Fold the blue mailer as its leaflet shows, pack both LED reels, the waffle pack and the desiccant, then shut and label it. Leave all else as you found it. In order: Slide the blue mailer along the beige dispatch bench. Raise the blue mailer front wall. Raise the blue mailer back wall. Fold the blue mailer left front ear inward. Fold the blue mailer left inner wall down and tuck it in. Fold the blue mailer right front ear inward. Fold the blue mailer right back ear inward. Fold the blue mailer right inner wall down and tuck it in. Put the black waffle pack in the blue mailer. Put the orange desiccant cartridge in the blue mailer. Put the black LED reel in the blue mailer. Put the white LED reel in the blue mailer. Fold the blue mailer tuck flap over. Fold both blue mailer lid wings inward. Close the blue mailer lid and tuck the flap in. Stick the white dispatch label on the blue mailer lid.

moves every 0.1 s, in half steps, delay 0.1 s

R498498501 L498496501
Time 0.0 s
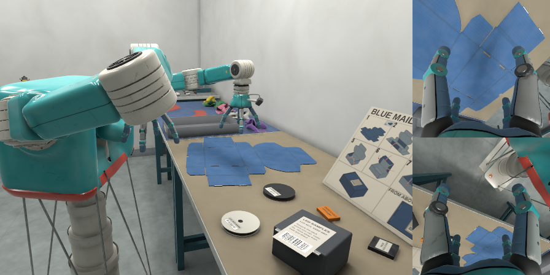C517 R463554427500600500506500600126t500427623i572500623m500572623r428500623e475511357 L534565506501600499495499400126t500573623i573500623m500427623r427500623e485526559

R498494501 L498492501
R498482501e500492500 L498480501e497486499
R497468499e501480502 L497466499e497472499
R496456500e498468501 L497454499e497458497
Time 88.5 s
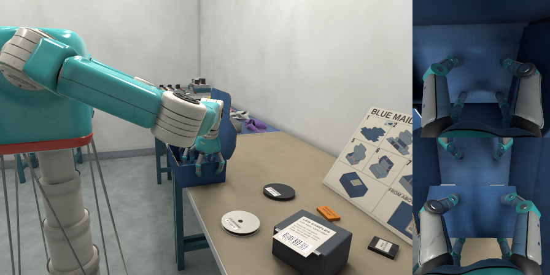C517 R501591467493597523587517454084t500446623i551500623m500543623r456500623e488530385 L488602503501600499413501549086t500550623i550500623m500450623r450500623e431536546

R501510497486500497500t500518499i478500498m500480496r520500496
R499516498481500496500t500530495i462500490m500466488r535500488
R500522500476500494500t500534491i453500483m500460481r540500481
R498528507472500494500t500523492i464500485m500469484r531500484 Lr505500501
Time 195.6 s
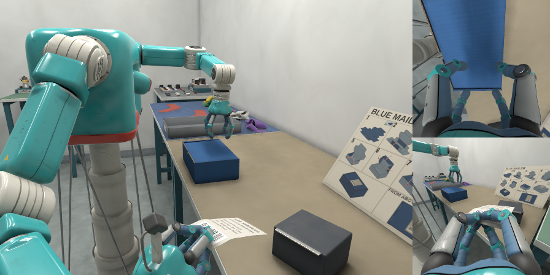C517 R492566337548500588562571466000t500494622i510500619m500505622r492500618e414557343 L508568487493600499560505580066t500540623i540500623m500460623r461500623e486503553

Rt499509494i498507499m497482487
R507500502t499509494i498507499m497482487
Rt499509495i499507500m497482488 L506500504
Rt499509495i499507500m497482488
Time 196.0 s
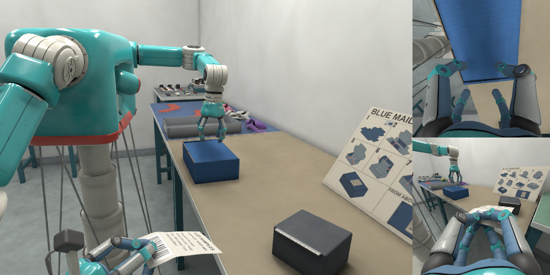C517 R482566332553500585560571463000t500494622i510500619m500505621r492500618e406557342 L506569480493600499565505576066t500540623i540500623m500460623r461500623e488503549

R494496500t499509495i499507500m497482488
Rt499509494i498507499m497482487
Rt499509494i498507499m496482487
Rt499509494i498507499m496482487
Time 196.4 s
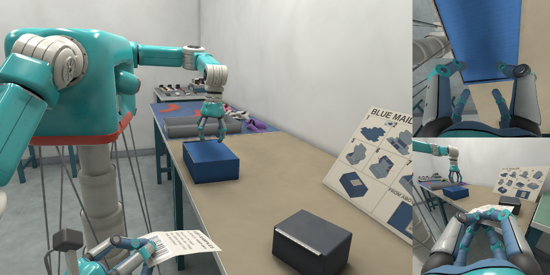C517 R481566332553500585560571463000t500494622i510500620m500504622r492500618e406557342 L505568481493600499565505576066t500540623i540500623m500460623r461500623e487503549

Rt499509494i499507499m496482487
Rt499509495i499507500m496482488
Rt499509495i499507500m496482488e496494495
Rt499509495i499507500m496483488e487480484
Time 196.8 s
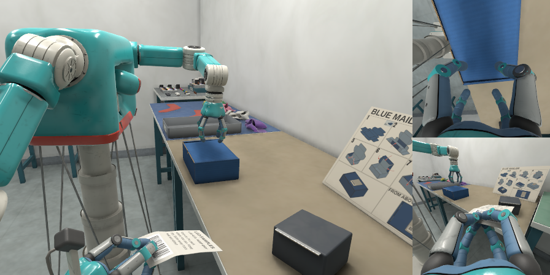C517 R481566332553500585560571463000t500494622i510500620m500504622r492500618e406557342 L505568481493600499565505576066t500540623i540500623m500460623r461500623e487503549

Rt499509494i499507499m496482487e480468476
Rt499509494i499507499m496482487e480462471
Rt499509494i499507499m496482487e485458472
R500498504t499509495i499507500m496483488e485464478 L501492504500498500500t500496500i496500500m500504500r504500500
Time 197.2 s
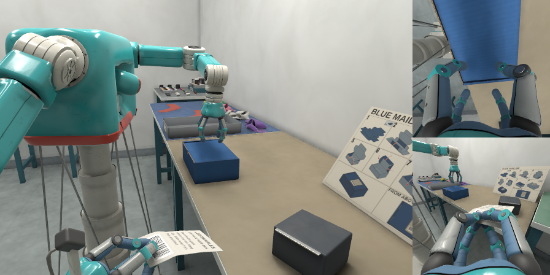C517 R481566332553500585560571463000t500494622i511500620m500504621r492500618e402549336 L505568481493600499565505576066t500540623i540500623m500460623r461500623e487503549

R502498532t499509495i499507500m496483488 L516470526500490496500t500495500i490500500m500510500r505500500
R505498567499502498500t499509495i499507500m496483488 L534446549503480490500t500495500m500507500r505500500
R509498600499504498500t499509495i499507500m496483488e445514530 L541432561502476489500t500495500i495500500r505500500
R510500619500506500500t499509494i499507499m496482487e444514533 L538436558502476489500t500495500i497500500m500504500r505500500
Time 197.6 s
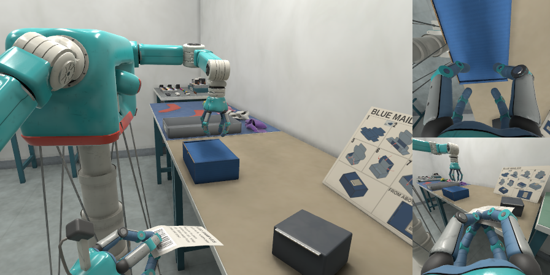C517 R482566342554500584560571462000t500494622i511500620m500504622r492500618e394549339 L510561488498600500557502582054t500535623i532500623m500467623r465500623e486497556

R512500629t499510494i498507499m496481486r508500496 L525460535502484493500t500498500m500502500r503500500
R512500630500504500500t499512492i495507497m496479484r510500494 Lt500493498i489500497m500511497r511500497
R514500630500506500500t498513491i493507496m496478482r512500493 Lt500497499i497500499m500503499r504500499
R513500628501506497500t498514491i492507496m496478483r513500492 L500498500t500491497i489500496m500512496r513500496
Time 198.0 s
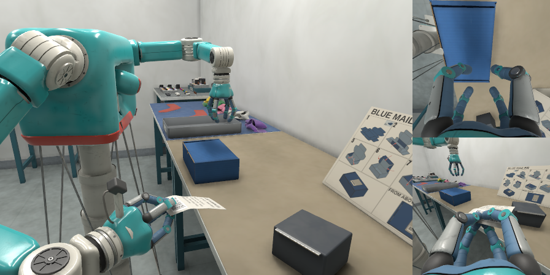C517 R485567370556500583558571460000t500494622i510500619m500504621r492500618e385554347 L515554494502600500549499587043t500529622i527500622m500473622r472500622e485494560

R512500630t498514491i492508496m495480484e485524534 Lt500502501i504500502m500496502r497500501
R512500629500504500500t498514491i493508497m495480485 Li505500502
R512500629500504500500t498514491i493508497m495480484
R512500629500504500500t498513491i494508497m495480484
